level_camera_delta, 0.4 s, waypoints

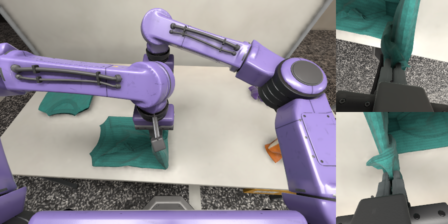R -30 390 395, 0 100 0, -100 0 2, 8. L -34 399 201, 0 100 0, 100 0 -1, 6. Base. Head 0 54. Camera 1461, 0 81 58, 100 0 0

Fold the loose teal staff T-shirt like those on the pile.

R547499501500511500498 L530500502500511499501 B500500541 E500500
